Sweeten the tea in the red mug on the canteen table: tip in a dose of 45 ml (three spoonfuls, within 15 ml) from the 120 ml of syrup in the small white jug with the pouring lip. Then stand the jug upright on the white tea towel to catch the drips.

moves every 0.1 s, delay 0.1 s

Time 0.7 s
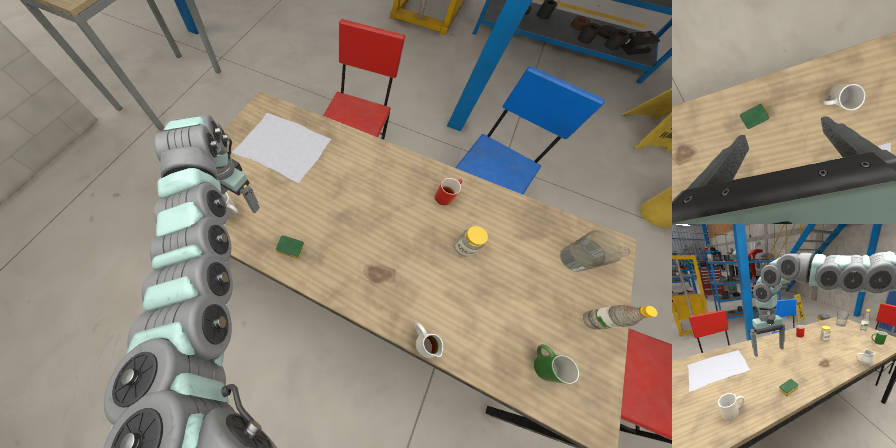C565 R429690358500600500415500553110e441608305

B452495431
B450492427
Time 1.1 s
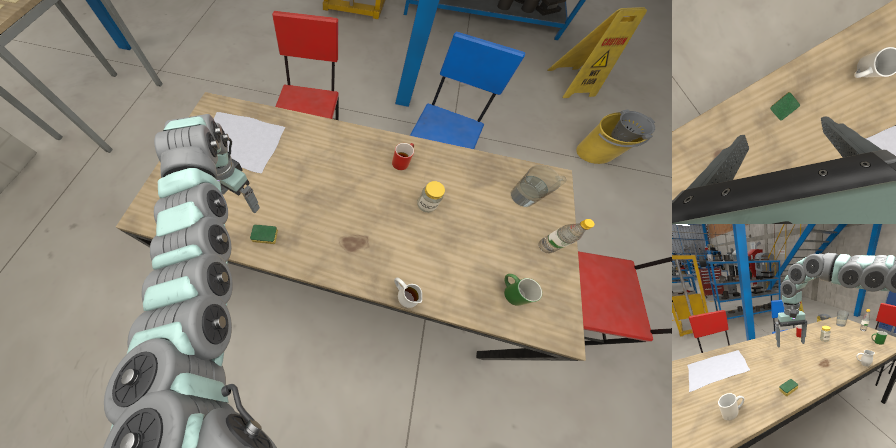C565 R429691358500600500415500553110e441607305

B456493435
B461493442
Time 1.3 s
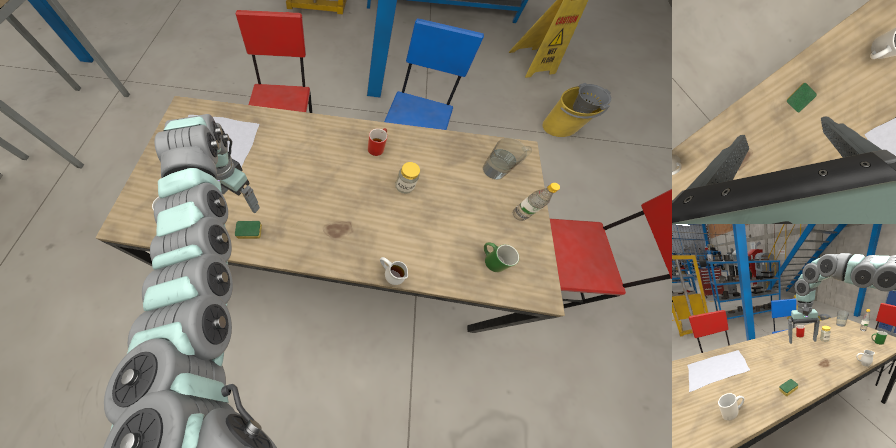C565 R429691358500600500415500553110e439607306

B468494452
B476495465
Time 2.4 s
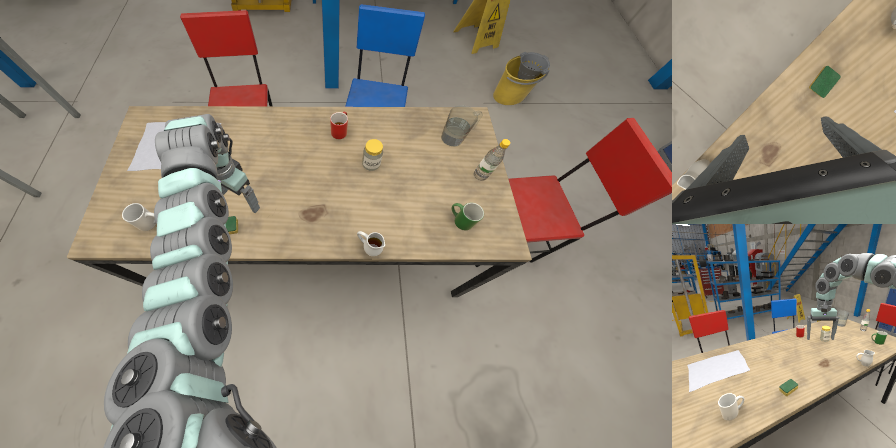C565 R431690357499600499414500550110e443607305

R546485498492477503500e523469519
R552483497491475502500e527472524
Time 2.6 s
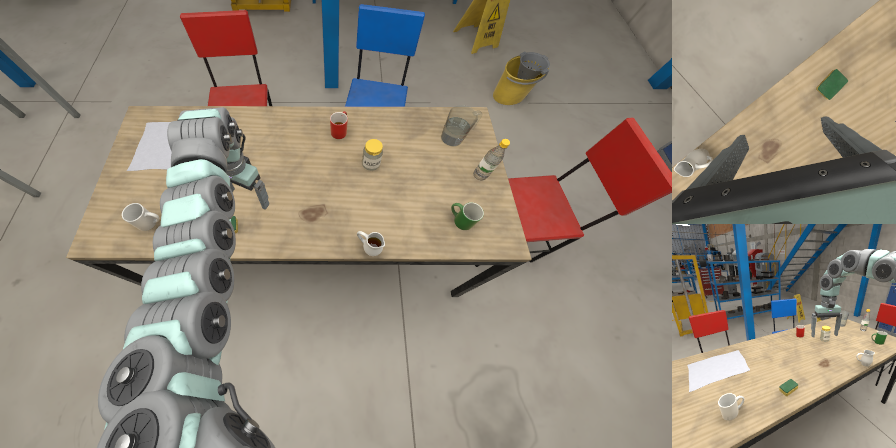C565 R438687357498600495408500539110e446602308

R554483496490475501500e531472525
R554481497491474501500e530466527
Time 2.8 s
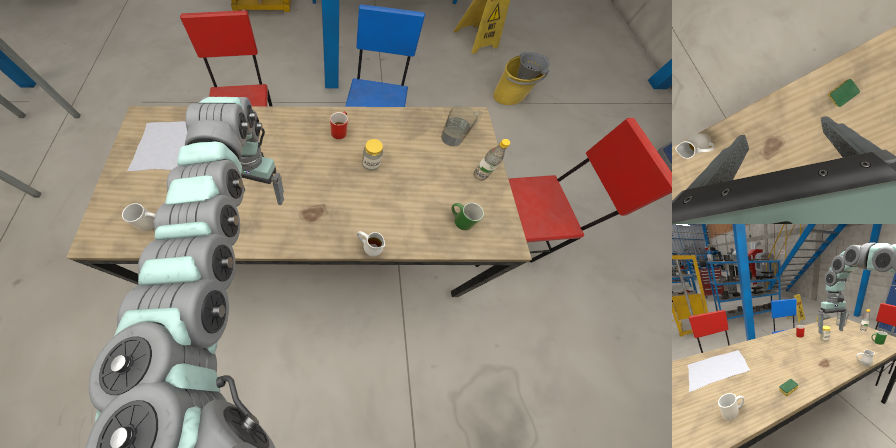C565 R452683356498599487401500517110e455593314

R556482497490474500500
R556480498490474499500e533471528
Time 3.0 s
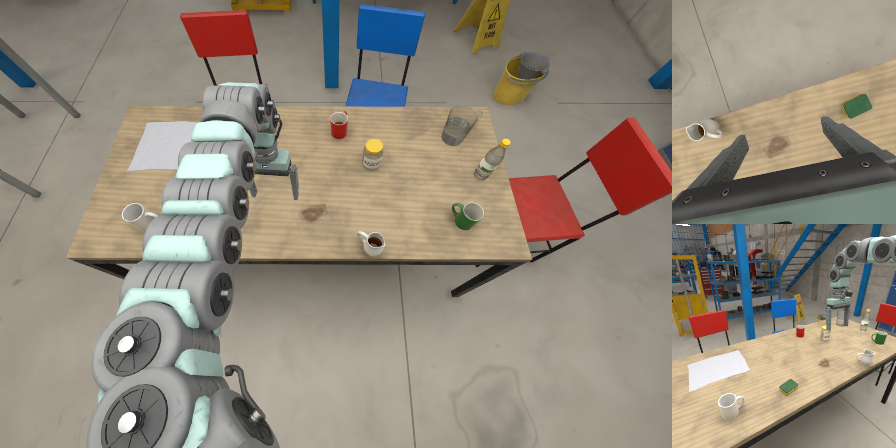C565 R463679356500598481400500498110e461588319

R557483497490474498500e533470527
R557478499491474497500e530474520
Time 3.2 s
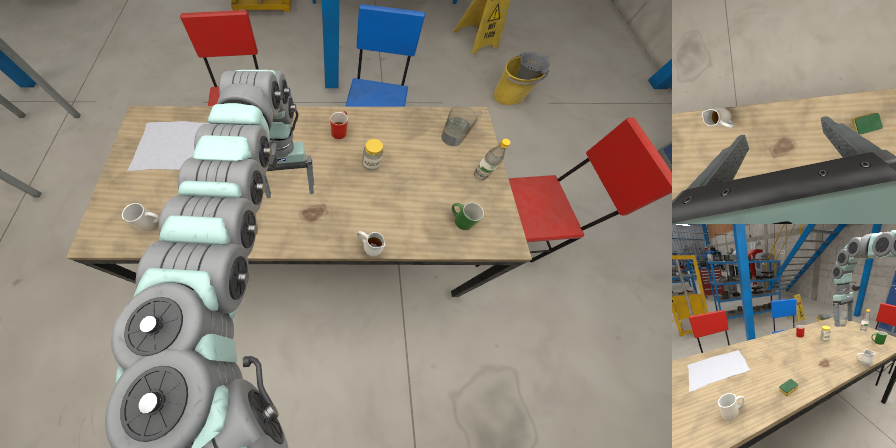C565 R472677355504597476401500485110e465585322

R558482497491475496500
R557481500492475496500
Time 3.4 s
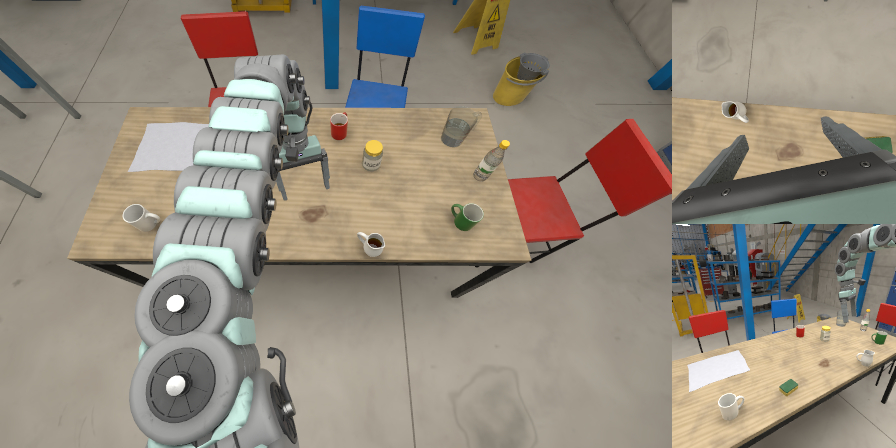C565 R487672355513595471408500462110e474579328

R557482499492474495500
R557482499492474494500
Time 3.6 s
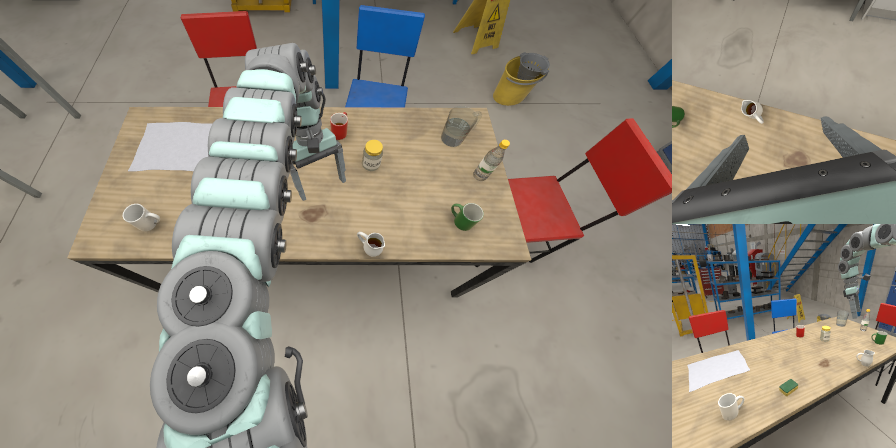C565 R499669355521593469416500445110e478576329

R554483500493476494500e511488501
R546485501495480495500e508489498
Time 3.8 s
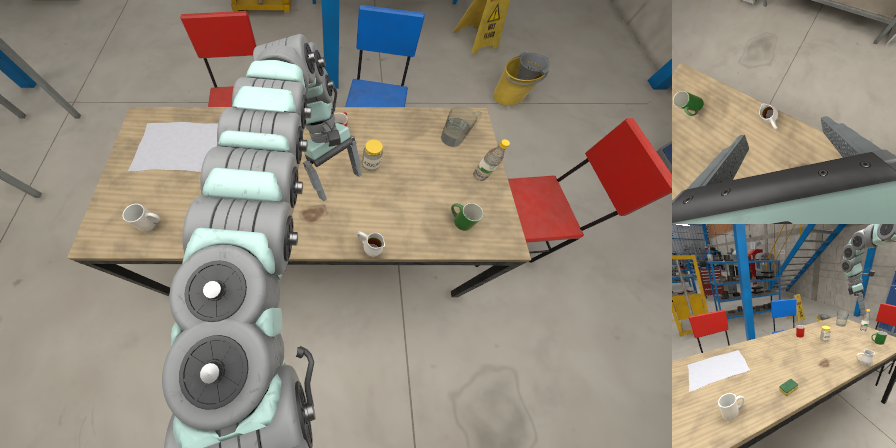C565 R508666355528591468425500434110e480575329

R534487501496484495500e502492497
R519493500497491496500e498497498
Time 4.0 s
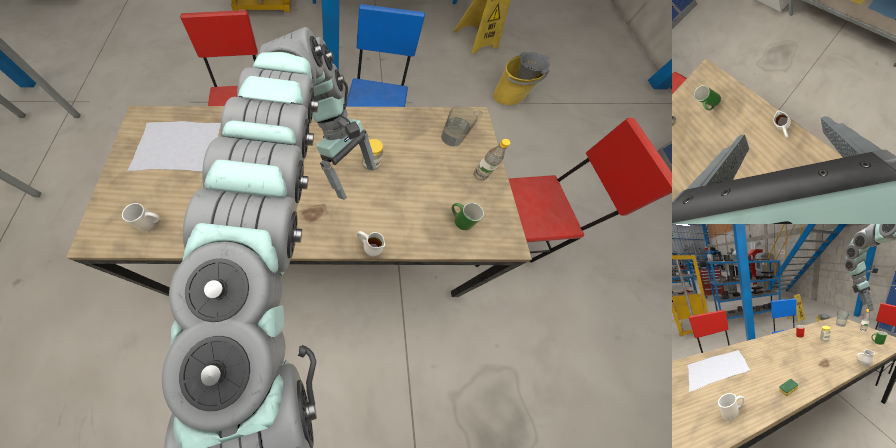C565 R520660355537588470438500421110e482570329

R506498500499497498500e497502499
hold
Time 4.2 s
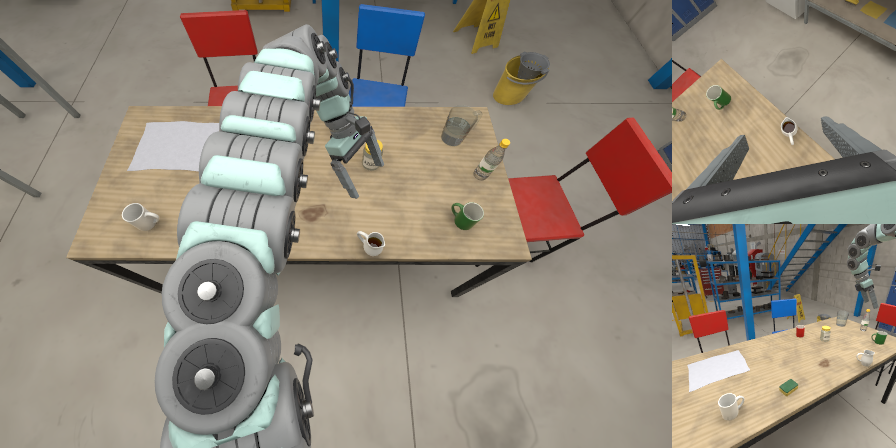C565 R523660355541587471442500418110e482571329

hold
R500501500
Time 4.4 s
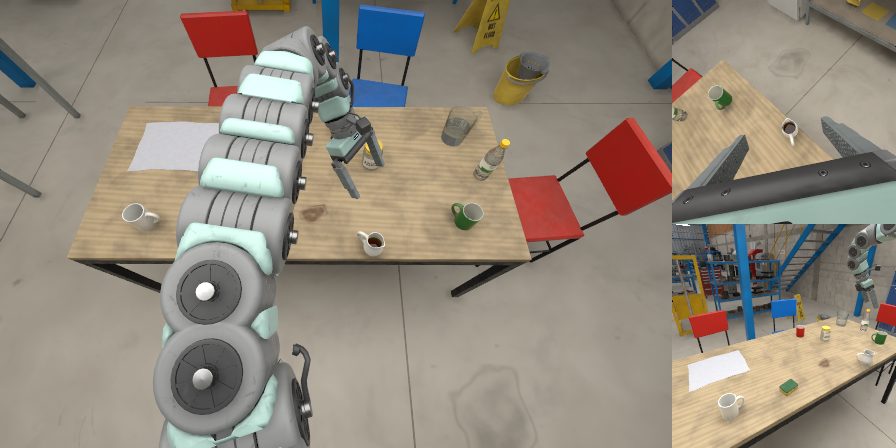C565 R523660355541587471443500418110e482571329

hold
hold
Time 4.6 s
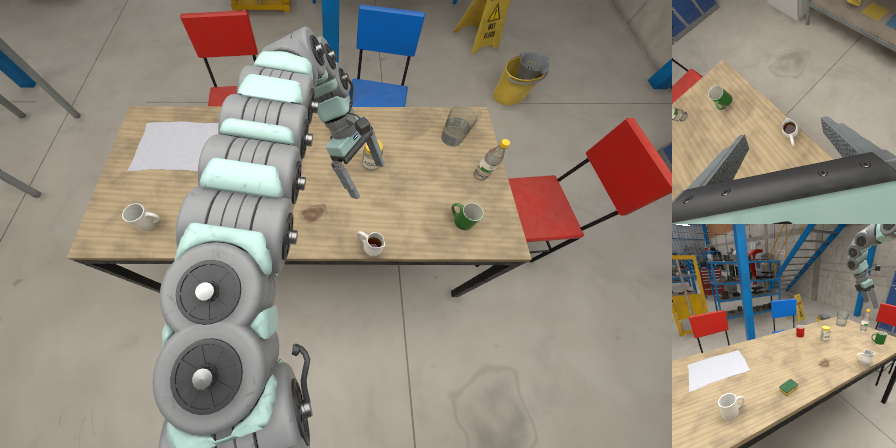C565 R523660355541586471442500418110e482571329

hold
R500501500
hold
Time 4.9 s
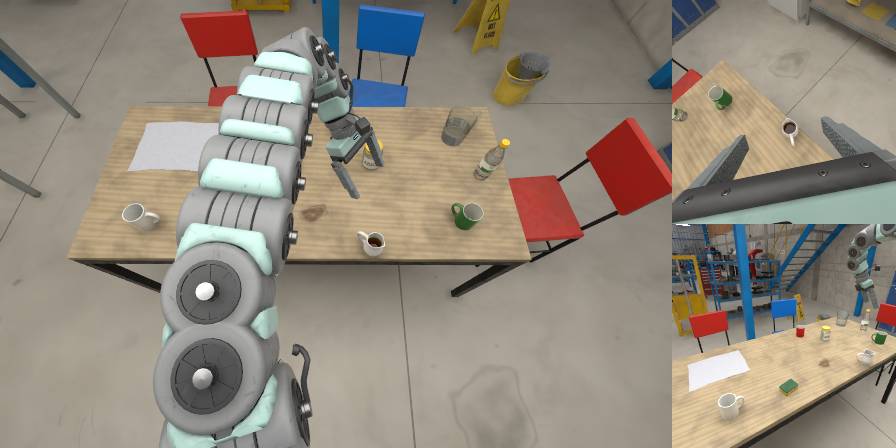C565 R523660355541586471442500418110e482572329

hold
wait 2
R500502500
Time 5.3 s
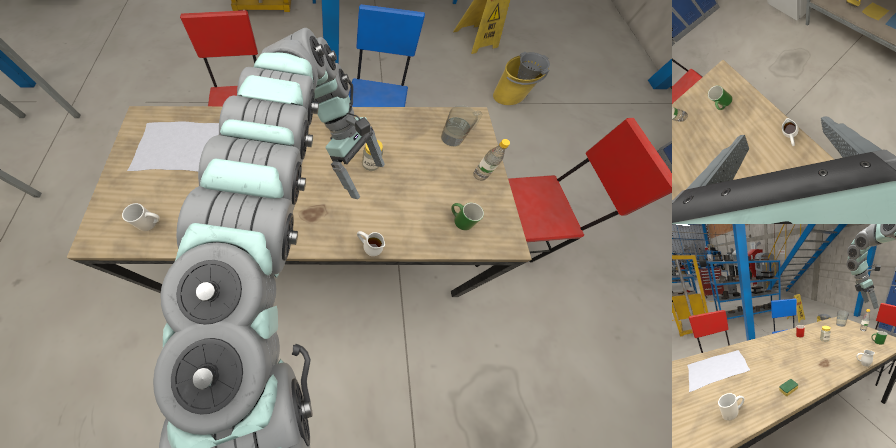C565 R523660355541586471442500418110e482572329

R500506500e500505500
R500511500e501510500
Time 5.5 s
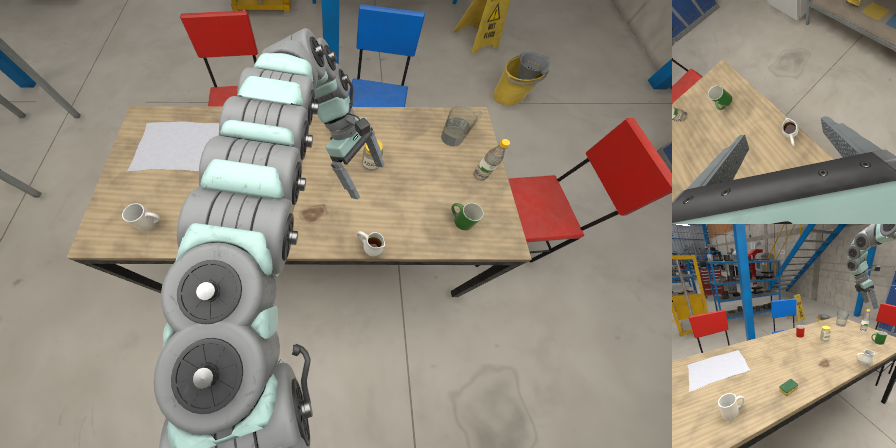C565 R523661355541586471442500418110e482572329

R500515500e500514500
R500518500e500518500
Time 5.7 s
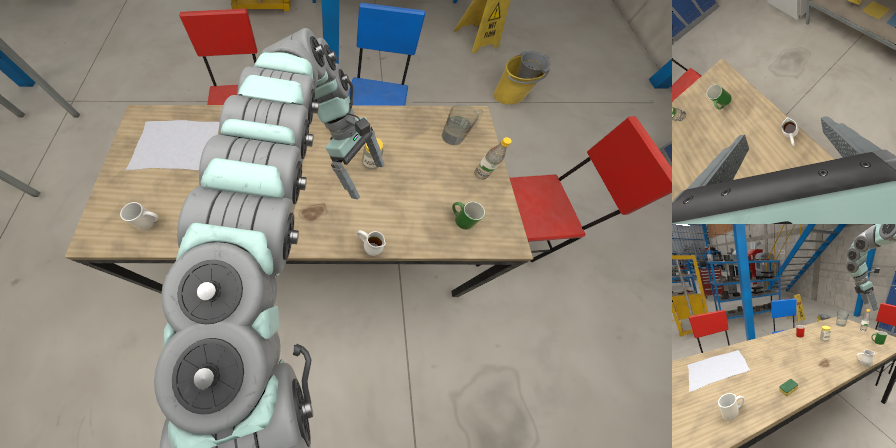C565 R523660355541586471442500418110e482572329

R500522501e500522500
R500527499e500526500
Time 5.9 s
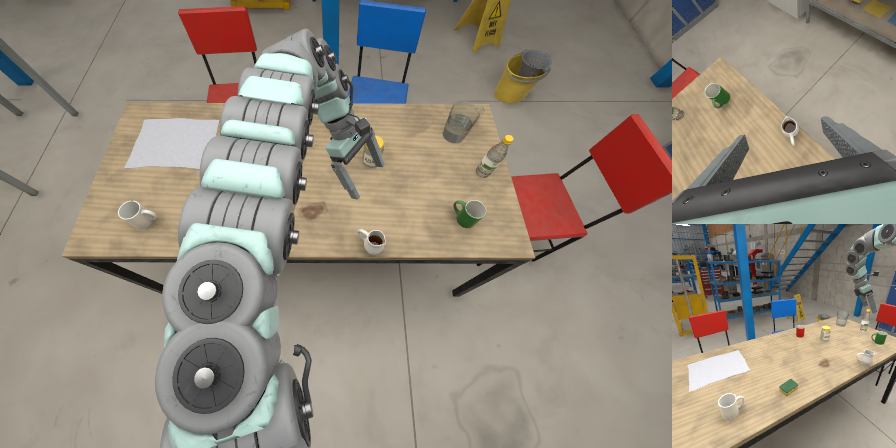C565 R523661355541586471442500418110e482571329

R500525500e500524500
R499523500e500523500
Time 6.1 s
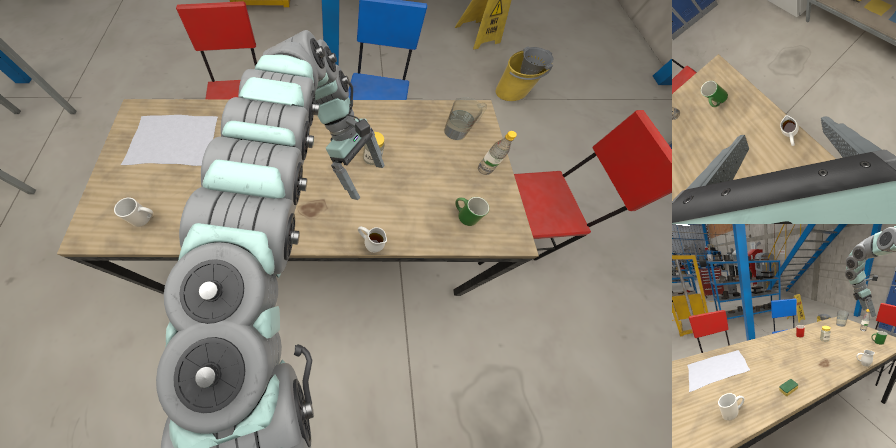C565 R523662355541586471442500418110e482573329

R500523500e500523500
R500523500e500522499
